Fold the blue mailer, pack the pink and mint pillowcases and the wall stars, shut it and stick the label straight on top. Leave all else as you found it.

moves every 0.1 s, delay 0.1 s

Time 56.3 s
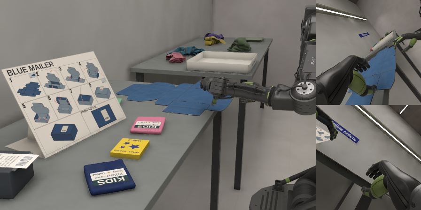C518 R601619651412540527461409512037t515521624i521573625m504573625r488573622l473575609e697604695 L557603598498579562503562421057t515489624i521417626m504417625r488417622l472415609e614579505

R473500510501500504500
R476500509501500504500
R485500506
hold
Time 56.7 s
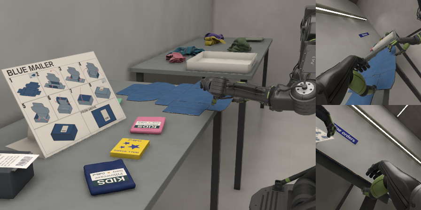C518 R590619655410534528467406510037t515521624i521573625m504573625r488573622l473575609e690605694 L556604598498579562503562421057t515489624i521417626m504417625r488417622l472415609e614579505

hold
hold
hold
hold
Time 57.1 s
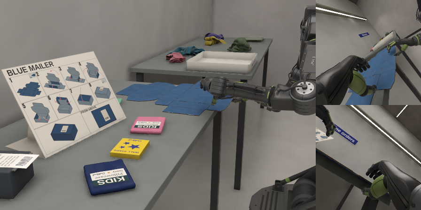C518 R590619655410534527467406510037t515521624i521573625m504573625r488573622l473575609e690605695 L556604598498579562503562421057t515489624i521417626m504417625r488417622l472415609e614579505

R501500500
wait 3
Rt502513501i501494501m499494502
Rt502518499i501487497m500488496
Rt502519498i501487497m500488496
Rt503520495i500488496m501488495
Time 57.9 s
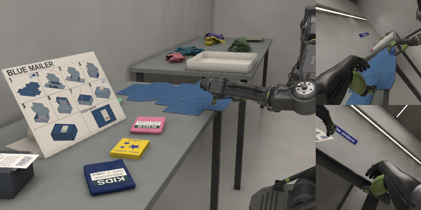C518 R590619655410534527467406510015t516534624i522564624m504564624r488573622l473575609e690605694 L557604598498579562503562421057t515489624i521417626m504417625r488417622l472415609e614579505

Ri499489496m501490495
Rt503518494i499490497m501490496
Rt503522490i499489495m500490494
Rt502524489i499489494m500489493
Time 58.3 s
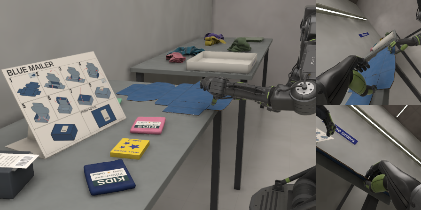C518 R590619655410534527467406510000t518543623i522556622m505557621r488573622l473575609e690605694 L556604598498579562503562421057t515489624i521417626m504417625r488417622l472415609e614579505

Rt501524488i498489494m500489493
Rt501525488i498489495
hold
Rt501525487
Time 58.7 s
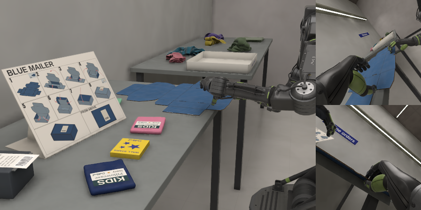C518 R590619655410534527467406510000t516544623i520556622m503557620r488573622l473575609e690605694 L557604598498579562503562421057t515489624i521417626m504417625r488417622l472415609e614579505

hold
R501496501 L500501501
R500487501499500498500 L501507501
R500479501498500496500 L501513502
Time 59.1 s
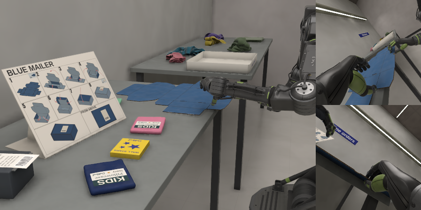C518 R590617655411535527466406510000t516544623i520557622m503558620r488573622l473575609e690604695 L556605598498579562503562421057t515489624i521417626m504417625r488417622l472415609e614579506

R500475501498500495500 L501515502
R500478501498500496500 L502513504
R500487501 L505507512
L508502519e498503505
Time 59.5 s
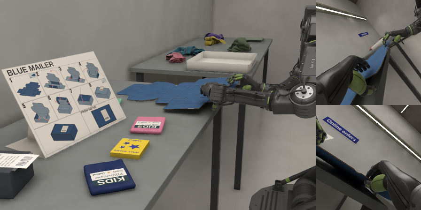C518 R590609655413541526461409512000t516544623i520557622m503557620r488573622l473575609e692604697 L558611601498579562503562421057t515489624i521417626m504417625r488417622l472415609e615583508

L509499523500500501500e496503505
R500506501 L508499521e497503505
R501525500501501504500 L506496513
R502535500502501507500 L503490508
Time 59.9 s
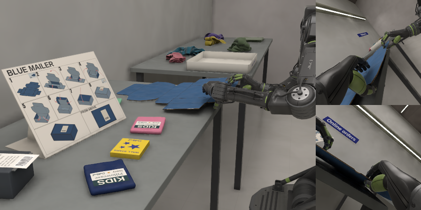C518 R590613655412538527463408511000t516544623i520557622m503557620r488573622l473575609e691604696 L561610609498579562502562421057t515490624i521417626m504417625r488417622l472415609e614583510

R502524499502500505500 L506480512
Rt499509496 L508473519
Rt500515493 L511475526
Rt501520489 L512482530
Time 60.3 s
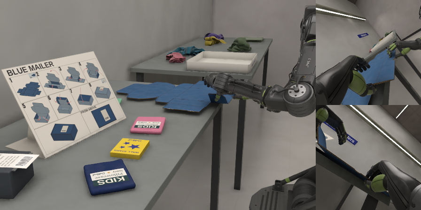C518 R590619655410534528468406509000t516543623i520556622m503556620r488573622l473575609e690605694 L564601616498579561502561421058t515491624i521417626m504417625r488417622l472415609e610581510

Rt502525486 L513491533
Rt503528484 L514500534t501497501
Rt503528483 L513510532e493511518
L512518529e497514518
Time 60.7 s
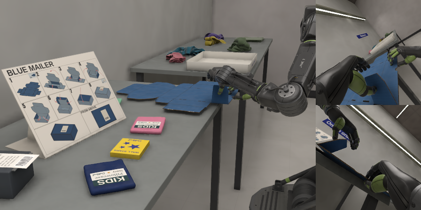C518 R590620655410534528467406509000t516544622i520556622m503557620r488573622l473575609e690605694 L569601630498579561502561421058t515491625i521417626m504417625r488417622l472415609e605584517

L509526523t501497500e503516518
L506526516e506515515
L504516508e505509508
Le503503502
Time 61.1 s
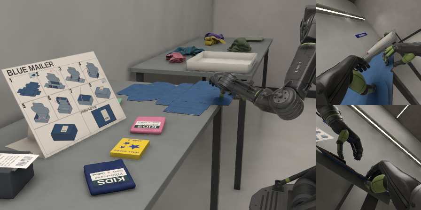C518 R590620655410534528467406509000t516543622i520556621m503557619r488573622l473575609e690605694 L572609637498579561502561421052t515484624i521417626m504417625r488417622l472415609e606589523

Lt501504500
L501505502t502506500
L501499500t502507500
R499493499498500499500 L499479493t502508501
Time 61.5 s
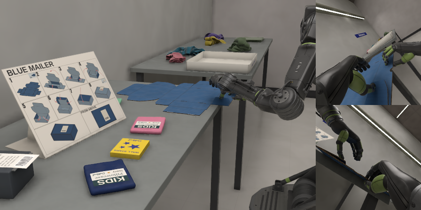C518 R590620655410534528467406509000t516543622i520556621m503557619r488573622l473575609e690605694 L572609637498579561502561421052t514484624i521417626m504417625r488417622l472415609e606589523

R499489500 L496459484t502509501
R500488501499500498500 L492452476
R500490501499500498500 L487458474t500501500
R500490501499499498500 L474469478500498499500t499498500
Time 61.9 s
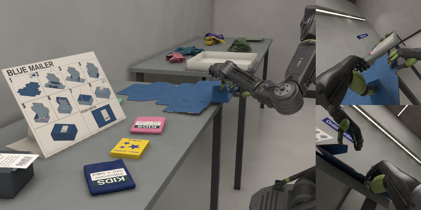C518 R590616655411537528465407511000t516543622i520556622m503557619r488573622l473575609e691604695 L568591628498579561502561421060t516492625i521417626m504417625r488417622l472415609e603580515

R500490501498499498500e499498505 L461483483500496500500t499497500
R499489501e498499504 L453498490500495500500
R499489500499500498500 L448507496500494500500
R500490501499500498500 L447510498500494500500
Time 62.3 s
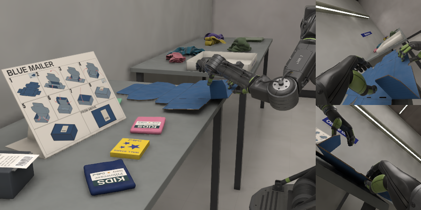C518 R589611655412540527462408512000t516544622i520556622m503557619r488573622l473575609e691604696 L549589623494579561508562422058t515490625i521417626m504417625r488417622l472415609e598579518

R500490501499500498500 L448510498500494500500
R500489501499500498500 L448510498500493501500
R500489501 L448510497500493501500e482499525
R500490500499500499500 L448510497500493501500e481496526
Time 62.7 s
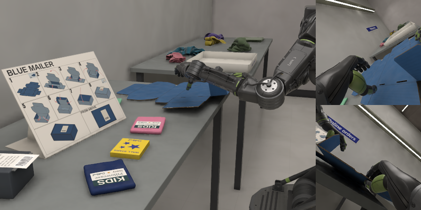C518 R589607655413542526459409513000t516544622i520556622m503557619r488573622l473575609e692603697 L525594622488579561515562423057t515490625i521417626m504417625r488417622l472415609e591581530

R500489500499500498500 L448510497500493501500
R500489500498500498500 L448511497500493500500
R501489501 L453516497499494500500
R501489501499500498500 L467529499499495501500
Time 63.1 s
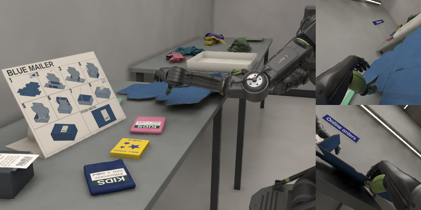C518 R588603655414545526457411514000t516544622i520556622m503557619r488573622l473575609e692603697 L503600621483578560522562425057t515490625i521417626m504417625r488417622l472415609e582577545

R501491501 L483535503
R501494500 L498523513
L507506521
L511500524
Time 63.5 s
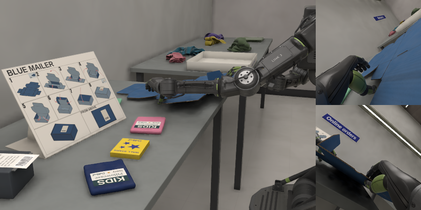C518 R588601655415546525456411514000t516544622i520556622m503557619r488573622l473575609e692603697 L500610626481579559523562425057t515490625i521417626m504417625r488417622l472415609e581578554

R502504500500500501500 L510500522
R502521500501501504500 L506499513
R503538499502501507500e498502496 L504497506
R504543498503500508500 L502495503
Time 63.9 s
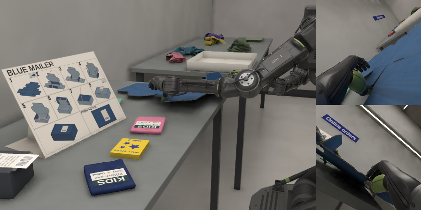C518 R589610655413541527461409513000t516544622i520557622m503556619r488573622l473575609e692604696 L503610632481579559524562425057t514490625i521417626m504417625r488417622l472415609e582580555

R503537499503499507500 L503492504
R502521499501500504500 L506481511e499497494
R501506500500500501500 L509473518t502499500e497495493
R501501500 L511474525t502499499
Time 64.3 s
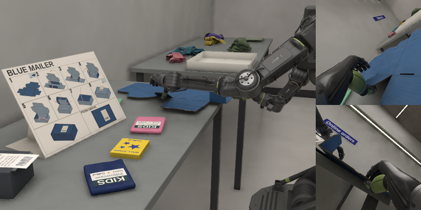C518 R590619655410534528468406510000t516544622i520556622m503557619r488573622l473575609e690605694 L504603637481579559523562425058t514490625i521417626m504417625r488417622l472415609e582579553

L513482530
L514491533
L515500534t502498500
L514510532
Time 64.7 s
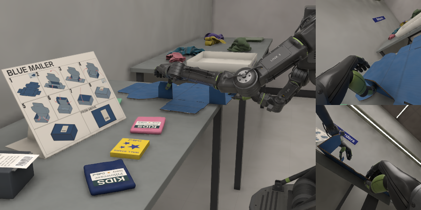C518 R590620655410534528467406509000t516544622i520556622m503557619r488573622l473575609e690605694 L510599650481579559524561425057t515490624i521417626m504417625r488417622l472415609e581579558

L512518528
L509526523
L507527516
L504516508t500499501
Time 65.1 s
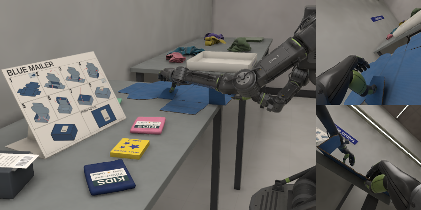C518 R590620655410534528467406509000t516544622i520556622m503557619r488573622l473575609e690605694 L514609661482579558524561425056t516488624i521417626m504417625r488417622l472415609e584582566

Lt500500501
Lt500502501
Lt500504501
hold
R501498500 L498490497501502500500t500505500
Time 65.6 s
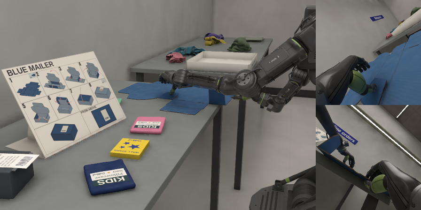C518 R590620655410534528467406509000t516544622i520556622m503557619r488573622l473575609e690605694 L514610661481579558524561425054t516486625i521417626m504417625r488417622l472415609e584582567

R501495500499500499500 L495472493501505500500t500505500
R500492500 L489459483501505500500t500504500e485480486
R500491500499500499500 L487461472t500501500
R500492500499500499500 L485468464500501500500t500499500
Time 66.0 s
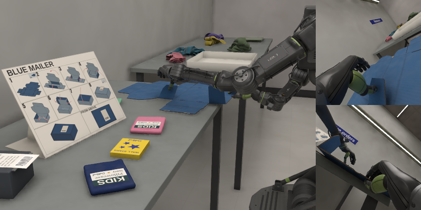C518 R590618655411535528466406510000t516544622i520556622m503557619r488573622l473575609e691605694 L511598656485579560520562424059t515491625i521417626m504417625r488417622l472415609e579576562

R501492500498500499500 L483476460
R501492500498499499500 L483485457
R500492500499499498500 L485495454
R500492500499500499500 L495500453500502500500
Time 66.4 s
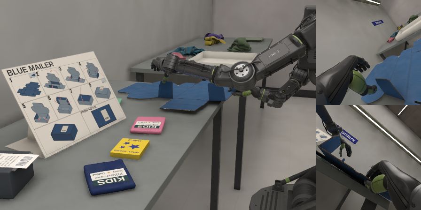C518 R590615655411538527464407511000t516544622i520556622m503557619r488573622l473575609e691604696 L503590638485579560519562424058t516490625i521417626m504417625r488417622l472415609e577572553

R500492500499500499500 L508501454500504500500
R501492500499500499500 L518501455499505500500
R501491500499500499500 L523500456499505500500e515504461
R501492501499500499500 L525500456500505500500e516502461
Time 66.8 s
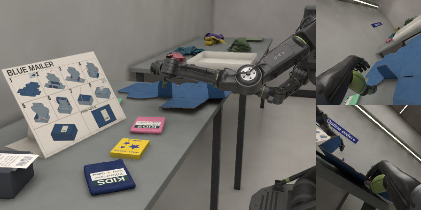C518 R589612655412539527462408512000t516544622i520556622m503557619r488573622l473575609e692604696 L507591618488579560515562423058t516490625i521417626m504417625r488417622l472415609e582574538

R500492501499500499500 L525500457500506500500
R500492501499500499500 L525501458500506499500
R501492501499500499500 L524502458500505499500
R501492501499500499500 L523510463500505500500
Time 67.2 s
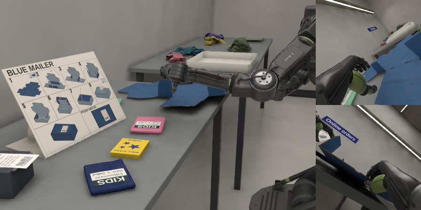C518 R589609655413541527461409513000t516544622i520556622m503556619r488573622l473575609e692603696 L517591599493579561509562422058t516490625i521417626m504417625r488417622l472415609e590575524

R501492500499500499500 L521524470500504500500
R501492501498500498500 L518536480
R500492501 L515542487
R500494501 L514533500e510511499
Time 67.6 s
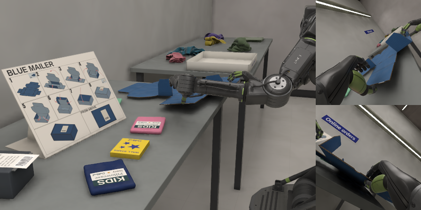C518 R589606655414544526459410514000t516544622i520556622m503556619r488573622l473575609e692603696 L526603587495578562506562422058t516490625i521417626m504417625r488417622l472415609e598579519

L513515515
L512503523
L512500525
R502509500500500501500 L510496519
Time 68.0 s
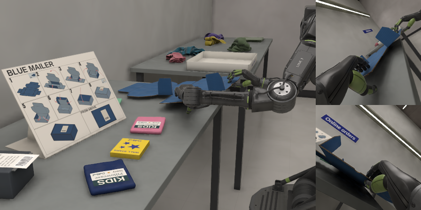C518 R589605655414544526459410514000t516544622i520556622m503556619r488573622l473575609e692604696 L531610593495578562506562422058t516490625i521417626m504417625r488417622l472415609e601582519

R502523500502500504500 L506491510
R502532500503500506500 L502487504
R503534499503500506500 L501486503
R502525500502500505500 L504477508
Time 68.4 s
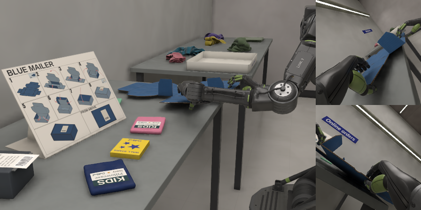C518 R590615655411537528464407511000t516544622i520557622m503556619r488573622l473575609e692605694 L533606597495579562506562422058t515490625i521417626m504417625r488417622l472415609e601582518

R501511500 L508463515e495487491
R501503501 L512455523t499499499
L515456529
L517462534
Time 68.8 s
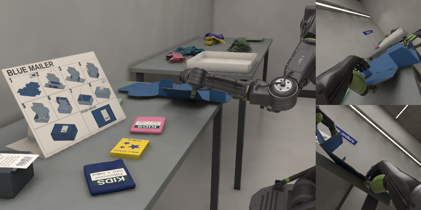C518 R590619655410533528468406509000t516544622i520557622m503557619r488573622l473575609e691605693 L536591604495579562506562422058t515490624i521417626m504417625r488417622l472415609e598576515

L519467538t501498500
L515477531t501497500
L507490514
L502498503t502497500
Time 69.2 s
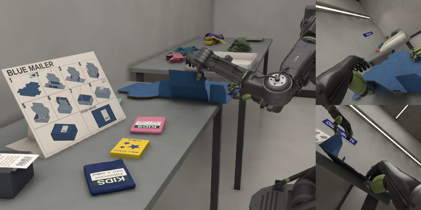C518 R590619655410533528468406509000t516544622i520557622m503557619r488573622l473575609e691605693 L543579617495579561506561421058t514490624i521417626m504417625r488417622l472415609e595575518

hold
Rt503526485i500489495m501491495 Lt502497501i500501500m500501501r500501500l500501500
Rt501513494i500495498m501495498 L497502493t501498501i500507500m500507501r500507500l500505500
Rt500499500i500501500m500500501 L492508481500499500500t501490500i500504500m500502500r500505500
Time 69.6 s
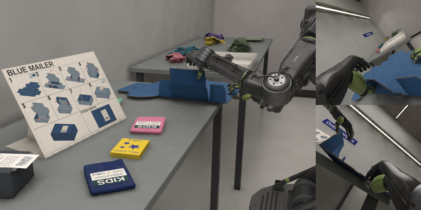C518 R590619655410533528468406509000t516544622i520557622m503557619r488573622l473575609e691605693 L543579617495579562506562422056t515489624i521417626m504418625r488417622l472416609e595575517

Rt500498500i500502500m500502500r500503500l500503500 L491508472t501479497i500508499m500503499r500504500
Rt500496500i500504500m499504500r500505500l500505500 L494501469500499500500t502469493i500511498m500504498
Rt499482501i500514502m500510502r500512500l500512500 L500490471t502474493i500512498e509487481
Rt499470502i500525504m500520506r500515500l500517498 L507480476t502478493i500515497m500511498r500505500l500505500
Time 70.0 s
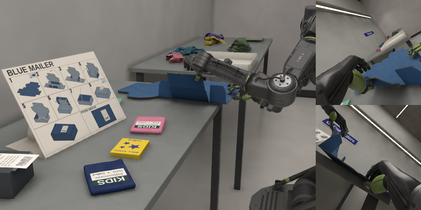C518 R590620655410534528467406510005t516540622i520560622m503560619r488576622l472579609e691605693 L539581605494578562507562422024t516466621i521429624m504424624r488422622l472420609e599573511

R512497496499501497500i500526503m500519506r500511500l500510499 L510480489497497499500t499519505i500496501m500503501
R530495489498504494500i501513501m500514503r500502500l500501500e520501496 L509490506493493498500t498525507
R533489488496506490500i501501500m501506501r500495500l500494501 L507495515490490497500t498523506
R521482493495507487500m501503500 L507496517490489497500t499507501i500497501
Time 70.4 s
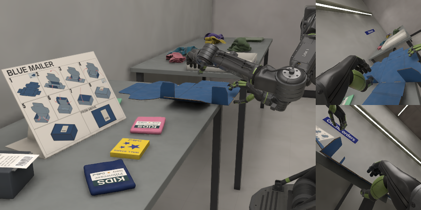C518 R598619652414541530462409513056t515512624i521586625m503581625r488588622l472590609e698605691 L542576602492583556514556419032t515476624i521429625m504428625r488427622l472425609e599565505

R506478498494506486500l500497500 L506497516491489497500
R495479502494505485500 L506498516491489497500
R488481505494503484500 L505498517491489497500
R484485508493502485500 L505498517491489497500
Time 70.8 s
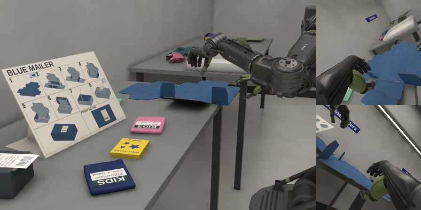C518 R600611651428561533444421525057t515511624i521583626m504582625r488583622l472586609e700607686 L545575608488590541530543415036t515479625i521427625m504428625r488427622l472425609e595560507

R481487510493501485500 L505499517491489496500
R480487511493500484500 L505500517491488496500
R479486511493500484500e466504494 L503504517492488497500
R478486512493500485500 L502509516492488497500
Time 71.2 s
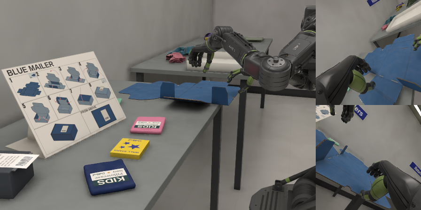C518 R592606655445579526428439533057t515511624i521583626m504583625r488583622l472586609e689609682 L547575615487596526546529416036t515479624i521427625m504428625r488427622l472425609e588562516

R477485513493499485500e456498498 L501514516493487496500
R478485513493499485500e452494500 L501519517494487497500
R486489514495495488500e469493510 L505518520496486498500
R499495517497488494500e497492526 L511511523499483500500
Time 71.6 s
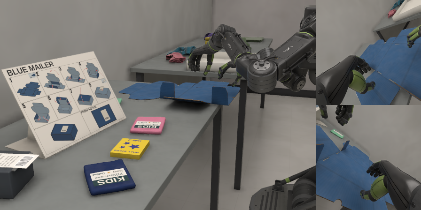C518 R582600660464592517416460537057t515511624i521583626m504583625r488583622l472586609e671607683 L547583621488598514563518424036t515479624i521427625m504428625r488427622l472425609e583568528

R508498521499484498500e516490539 L516505525501482501500
R510499522500483499500e522486542 L519503526501482501500
R508500520500483499500e522482542 L520506526501482502500
R507500520500483499500 L521510524502482504500
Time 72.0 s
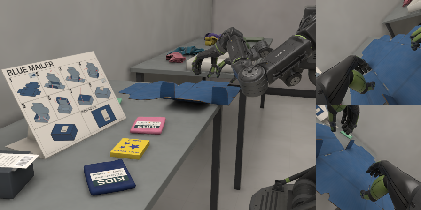C518 R585600669465593508408464517057t515511624i521583626m504583625r488583622l472586609e680601700 L554586632484598511580519444036t515479624i521427625m504428625r488427622l472425609e581575544

R507500520500482499500 L528518518504486506500e509521528
R508499519500482499500 L536526509505492510500e517524509
R508499519500483499500 L539530500506497513500e523526494
R508499518499483499500 L538528494507499515500e526525486
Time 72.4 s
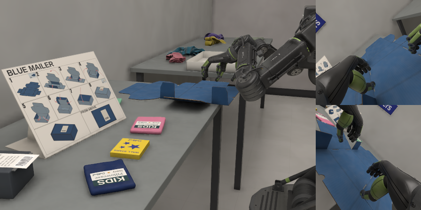C518 R588600678466594499406466492057t515511624i521583626m504583625r488583622l472586609e689589718 L566595638471595513586532460036t515479624i521427625m504428625r488427622l472425609e588585550

R507499518499482499500 L534524491508500516500e526521483
R507500519500482499500 L530519491508500517500e524516483
R508500519499483500500 L527515490508500517500
R509500519498483501500 L525513490507500517500
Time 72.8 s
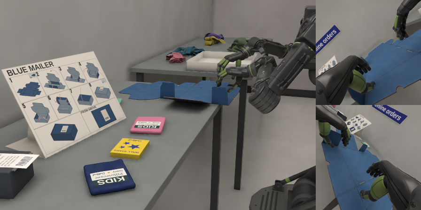C518 R591601686469595490411468468057t515511624i521583626m504583625r488583622l472586609e696572730 L580605635449583523575556466036t515479624i521427625m504428625r488427622l472425609e598593543

R509501518496483504500 L523513489507500517500
R510502517495485507500 L521512489508500517500
R511502515493488509500 L518513491508501516500e512505492
R511503513492489511500 L514516493508503516500
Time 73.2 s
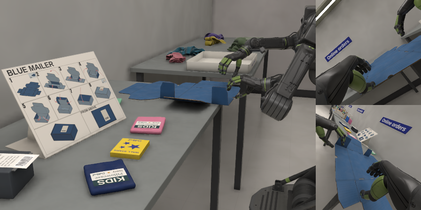C518 R595602694466591478423459451057t515511624i521583626m504583625r488583622l472586609e703563734 L589610631431564532559576473036t515479624i521427625m504428625r488427622l472425609e606597538

R510503511491490512500 L508521495508505516500
R510503510491491512500 L503525496508506515500
R507502507494494510500 L500519497506505511500
R503501502497497505500
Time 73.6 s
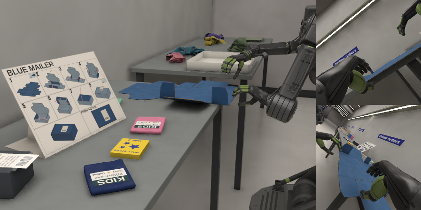C518 R599603699455580461438441448057t515511624i521583626m504583625r488583622l472586609e708572728 L592619630421543544537590479036t515479624i521427625m504428625r488427622l472425609e608598537

hold
L500499500
hold
hold
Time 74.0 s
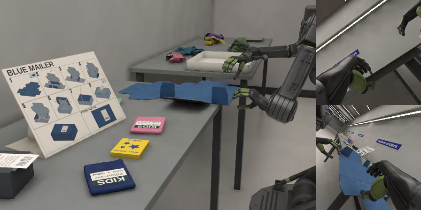C518 R600603699454579459441438448057t515511624i521583626m504583625r488583622l472586609e708573727 L592620630421541546535591480036t515479624i521427625m504428625r488427622l472425609e608598537

L499499498
R499498498 L499499497
R499498497
hold
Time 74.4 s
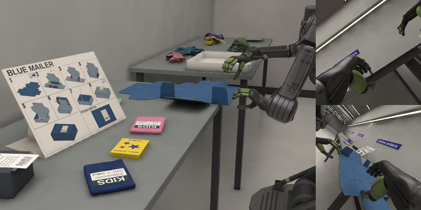C518 R599603699454579459441438448057t515511624i521583626m504583625r488583622l472586609e707573727 L592620630421541545535591480036t515479624i521427625m504428625r488427622l472425609e608598536

hold
hold
L491500505501500502500
L483500510502499504500
L480500513502499504500e492501515
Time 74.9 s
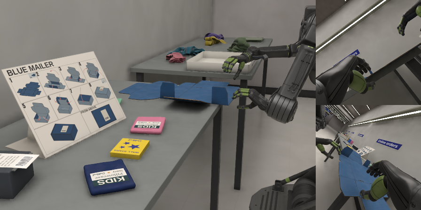C518 R600603698454579459441438448057t515511624i521583626m504583625r488583622l472586609e707573727 L590620631420538546533592481036t515479624i521427625m504428625r488427622l472425609e607598539

L482500512502499504500e492500514
L488500507
hold
hold
